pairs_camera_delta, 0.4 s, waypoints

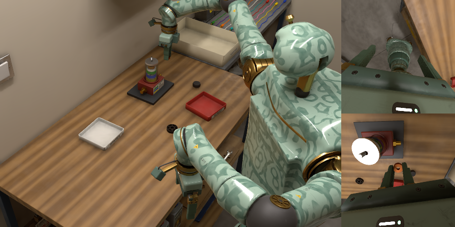R -14 -254 1778, -5 77 64, 32 -59 74, 21. L 39 226 1102, -4 76 64, -22 -64 74, 110. Base. Camera 1118, 4 -76 -64

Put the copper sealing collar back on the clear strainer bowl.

R: position x=-54 y=-11 z=-50 rotation rx=+0.2 ry=-6.6 rz=-5.4 grip=-9 | L: position x=+0 y=+0 z=+0 | base forward=+0 left=+0 turn_left=+0.0
